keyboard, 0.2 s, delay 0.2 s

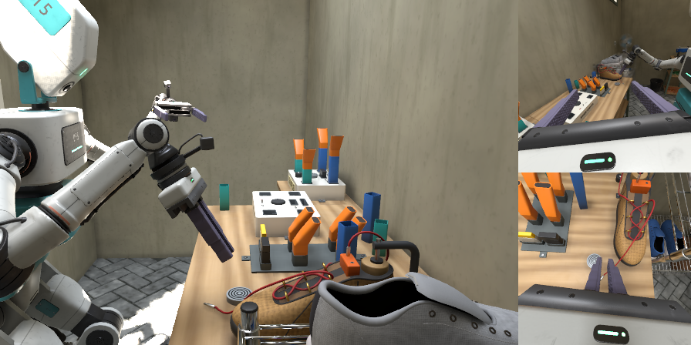R -63 311 679, 53 85 -1, -4 2 -100, 14. L -257 108 1340, 49 15 -86, -86 -7 -50, 128. Base. Camera 431, 0 22 98, 100 -1 0

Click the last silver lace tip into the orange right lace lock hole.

R> a8 f28 i2 e7 j10 z16
